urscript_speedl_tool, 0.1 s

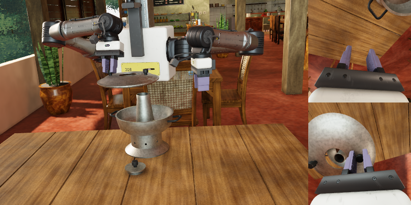R -181 191 1167, -8 95 -30, -97 0 26, 19. L 153 259 1093, 0 100 0, -10 0 99, 42. Base. Camera 526, -2 27 96, 100 7 0

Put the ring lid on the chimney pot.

speedl(in_tool([-0.134, -0.112, 0.081, 0.03, 0.03, -0.02]), a=5) # right
rq_move(255) # right
speedl(in_tool([0.000, 0.000, 0.000, 0.00, 0.00, 0.00]), a=5) # left
rq_move(142) # left
set_base([0.000, 0.000, 0.00])
